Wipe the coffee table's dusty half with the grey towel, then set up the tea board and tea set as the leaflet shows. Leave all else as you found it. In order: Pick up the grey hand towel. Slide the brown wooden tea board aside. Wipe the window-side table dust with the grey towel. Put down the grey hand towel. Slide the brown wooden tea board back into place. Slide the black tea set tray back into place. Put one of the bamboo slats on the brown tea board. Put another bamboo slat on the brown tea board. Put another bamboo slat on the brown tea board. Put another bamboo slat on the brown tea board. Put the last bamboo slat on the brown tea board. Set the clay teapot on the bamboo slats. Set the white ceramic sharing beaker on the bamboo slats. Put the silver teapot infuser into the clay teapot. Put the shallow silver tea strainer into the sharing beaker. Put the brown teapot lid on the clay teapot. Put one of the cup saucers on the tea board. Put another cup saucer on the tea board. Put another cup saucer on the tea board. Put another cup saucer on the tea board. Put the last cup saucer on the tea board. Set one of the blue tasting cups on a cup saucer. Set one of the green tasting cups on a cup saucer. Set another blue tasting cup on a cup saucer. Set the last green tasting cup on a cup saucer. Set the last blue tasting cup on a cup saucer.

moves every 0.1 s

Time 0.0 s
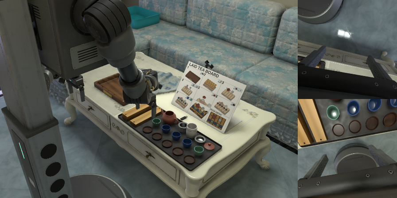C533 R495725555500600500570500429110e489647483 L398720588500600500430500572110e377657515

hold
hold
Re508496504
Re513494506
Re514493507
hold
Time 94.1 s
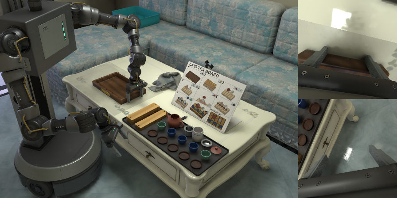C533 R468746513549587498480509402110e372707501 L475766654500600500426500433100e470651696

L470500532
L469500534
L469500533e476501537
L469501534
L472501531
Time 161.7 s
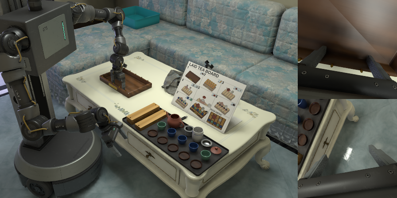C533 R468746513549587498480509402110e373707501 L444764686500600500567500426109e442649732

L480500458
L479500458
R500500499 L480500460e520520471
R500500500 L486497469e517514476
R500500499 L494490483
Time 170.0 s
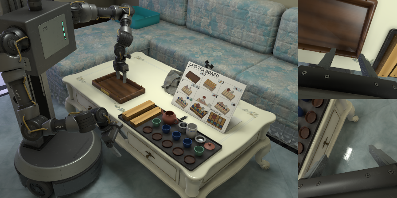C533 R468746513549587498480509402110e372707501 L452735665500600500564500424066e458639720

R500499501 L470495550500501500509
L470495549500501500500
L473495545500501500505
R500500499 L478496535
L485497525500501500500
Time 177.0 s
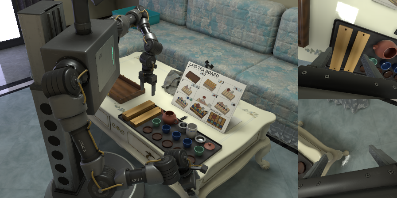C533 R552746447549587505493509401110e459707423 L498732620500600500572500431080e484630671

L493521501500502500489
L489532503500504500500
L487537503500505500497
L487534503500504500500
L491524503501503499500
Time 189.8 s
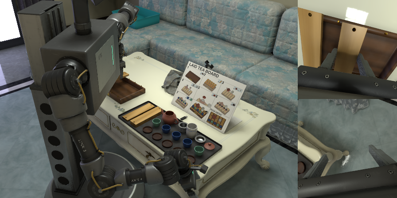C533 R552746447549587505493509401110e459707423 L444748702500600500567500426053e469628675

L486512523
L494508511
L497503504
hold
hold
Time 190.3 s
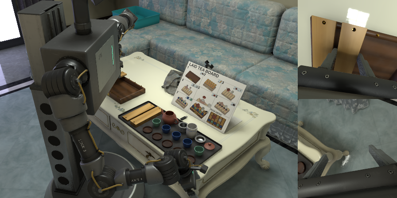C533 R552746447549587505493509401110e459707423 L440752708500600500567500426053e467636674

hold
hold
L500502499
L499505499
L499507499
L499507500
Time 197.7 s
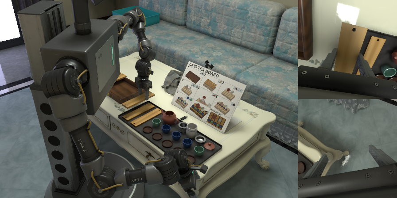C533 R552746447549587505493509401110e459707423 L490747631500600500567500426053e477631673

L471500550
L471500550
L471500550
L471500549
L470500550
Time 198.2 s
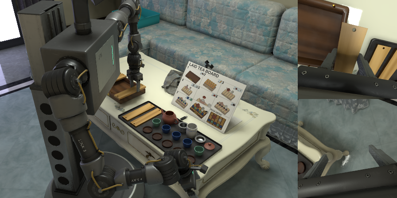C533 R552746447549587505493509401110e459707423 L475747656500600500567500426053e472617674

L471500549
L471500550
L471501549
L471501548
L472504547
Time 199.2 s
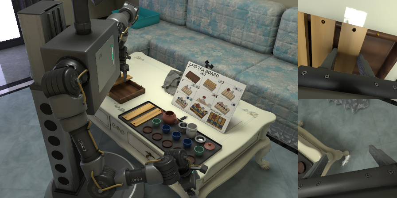C533 R552746447549587505493509401110e459707423 L452752695500600500567500426053e470626674

hold
hold
L500502499
L500506499
L499508499
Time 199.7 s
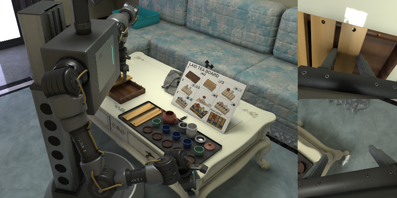C533 R552746447549587505493509401110e459707423 L452753695500600500567500426053e470627674

L500507500
L500506501
L500505500
L500504499
L500501499500499500500
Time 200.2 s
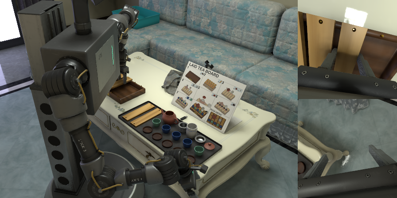C533 R552746447549587505493509401110e459707423 L451756695500600500567500426053e470630674

hold
hold
L500499500500499500510
L500499500500499500506
L500498500
L500497500
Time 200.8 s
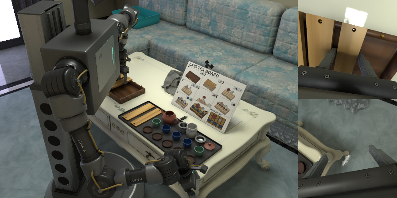C533 R552746447549587505493509401110e459707423 L451756695500600500567500426059e470630674

L500489499
L502481495
L510480480
L519487463
L526495453
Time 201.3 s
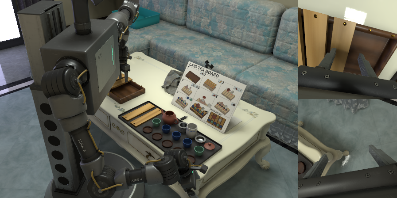C533 R552746447549587505493509401110e459707423 L455749688500600501567500426059e471620674

L527500450499500500503
L526504450
L525505450
L526506449
L528506449
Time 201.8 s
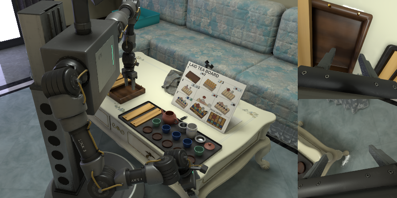C533 R552746447549587505493509401110e459707423 L469751663500600500567500426062e472619674

L528506449
L527506450500501500503
L526506450
L527507449
L526507451
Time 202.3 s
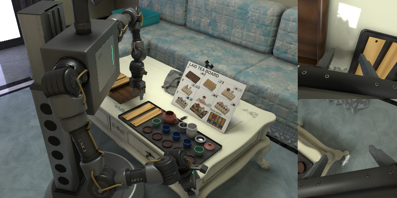C533 R552746447549587505493509401110e459707423 L482754637500600500567500426065e475631673

L524507455e516537490
L519506463e516531490
L515504473e515522491
L507502486
hold
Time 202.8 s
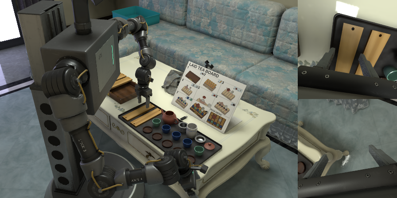C533 R552746447549587505493509401110e459706423 L491756621500600500567500426065e482645669

L499500500
hold
hold
hold
L499509500
L499518500
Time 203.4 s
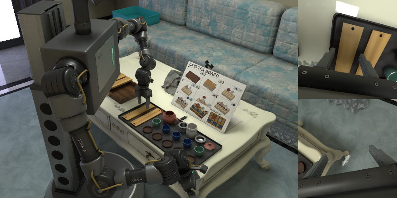C533 R552746447549587505493509401110e459706423 L491759621500600500567500426065e482645669

L500522500
L501519500
L500511500
L499504501500500500480
L500501500
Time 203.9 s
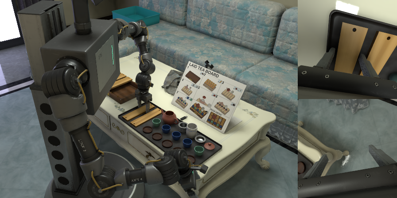C533 R552746447549587505493509401110e459706423 L491765621500600500567500426065e483651667

hold
hold
hold
L500499500
L500499500500500500492
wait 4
L500488500
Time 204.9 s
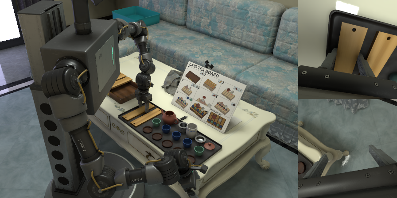C533 R552746447549587505493509401110e459707423 L491765621500600500567500426053e483651667

L499477503
L493471516
L485473530
L480479543
L478486549
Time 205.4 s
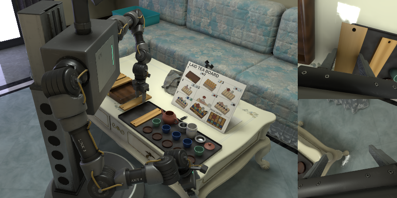C533 R552746447549587505493509401110e459706423 L486753631500600500567500426053e477635672

L477491551
L478492551
L477493551
L477494552
L477494552
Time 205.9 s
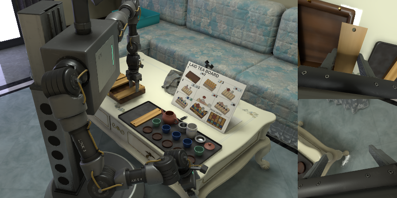C533 R552746447549587505493509401110e459706423 L474750660500600500567500426053e472619674

L477495551
L476498550
L478501546
L484507535
L490511521
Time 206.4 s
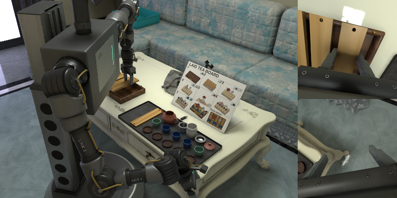C533 R552746447549587505493509401110e459706423 L464750681500600499567500425053e471618674

L496509509
hold
L500500500
hold
hold
L500503499
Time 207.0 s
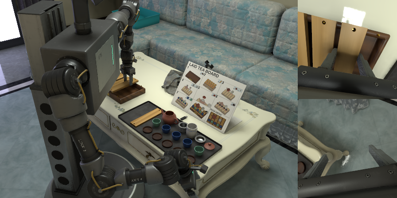C533 R552746447549587505493509401110e459706423 L463752683500600500567500426053e471621674

L499505498
L499507498
L500507499
L500507500
L500507500
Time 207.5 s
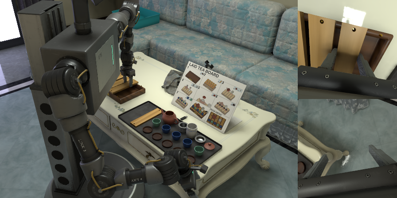C533 R552746447549587505493509401110e459706423 L463755683500600500567500425053e471624674

L500505499
hold
L500500499500499500500
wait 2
L500500499500499500510
L500499499500499500506
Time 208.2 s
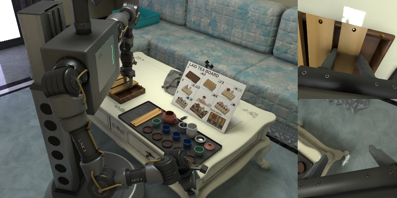C533 R552746447549587505493509401110e459706423 L463757683500600500567500426060e471625674

hold
L500496500
L500488500
L502478498
L509475483
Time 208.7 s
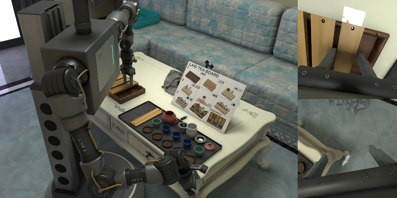C533 R552746447549587505493509401110e459707423 L463751682500600500567500426059e471620674

R500500500 L518478466
L525486454
R500500500 L528493450500500500503
L527499448
L528500447
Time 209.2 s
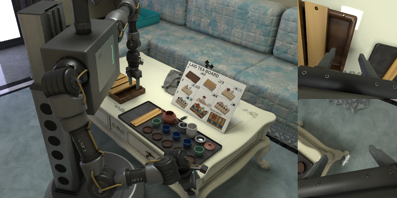C533 R552746447549587505493509401110e459707423 L476746658500600501567500426062e472614674

R500500500 L528500448
L529500447
L529501447
L528501448500501500503
L528501447
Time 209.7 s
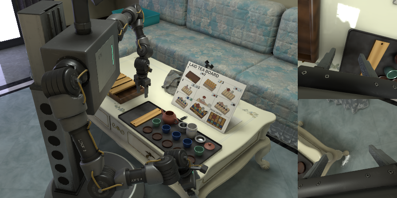C533 R552746447549587505493509401110e459707423 L490746632500600500567500425065e476627673

L528500447
L527500450e529547483
L526500453
L521500462
L515500472
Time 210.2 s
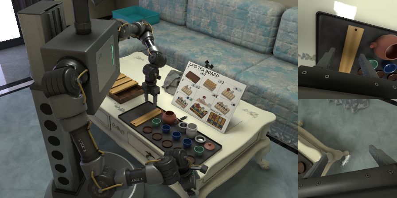C533 R552746447549587505493509401110e459706423 L503746609500600500567500425065e489650665

L507500486
L503500494
hold
hold
hold
L499513500
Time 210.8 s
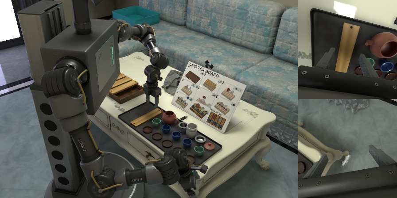C533 R552746447549587505493509401110e459706423 L504746606500600500567500425065e493653662

L499525500
L499534500
L500535500
L499533501
L499527501
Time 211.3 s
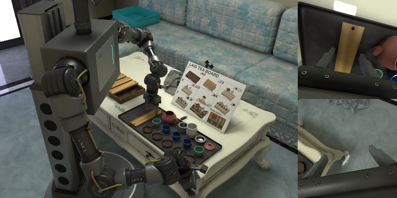C533 R552746447549587505493509401110e459707423 L504761606500600500567500425065e491661659

L500516501
L500505500500499500480
L500500500
L500500499
hold
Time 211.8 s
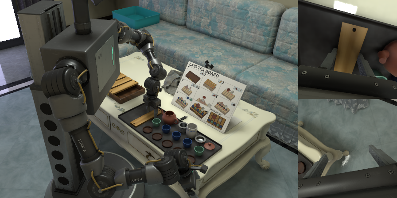C533 R552746447549587505493509401110e459706423 L504765607500600500567501426054e490663659

L500500499
hold
L500500500500500500492
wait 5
L500500501
hold
hold
hold
L499488501
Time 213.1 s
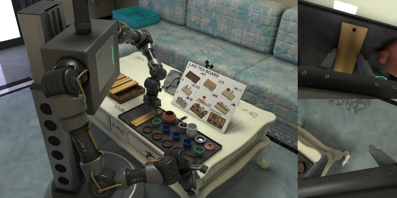C533 R552746447549587505493509401110e459706423 L504765607500600501567501426053e490663659

L498475504
L494464514
L487462526
L482468539
L478479547
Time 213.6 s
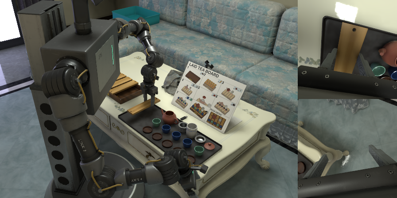C533 R552746447549587505493509401110e459706423 L498749619500600501567501426053e485647667

L476489552
L475494554
L475498555
L475500554
L475501553
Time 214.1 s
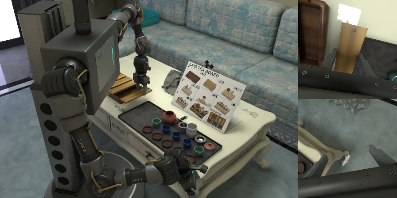C533 R552746447549587505493509401110e459706423 L486747646500600500567501426053e475623674

L475501554
L476503553
L477506549
L482510537
L489512524
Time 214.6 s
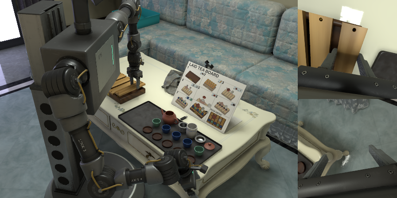C533 R552746447549587505493509401110e459706423 L475751669500600500567500426053e473617674

L495509511500500500500
hold
hold
L500499499
hold
hold
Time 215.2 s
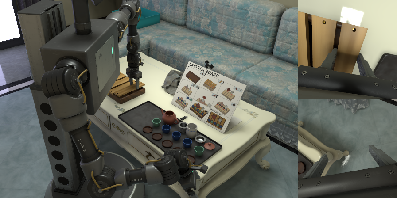C533 R552746447549587505493509401110e459706423 L474752670500600500567500426053e473619674

L500503499
L500506499
L500508499
L500507500
L500506499
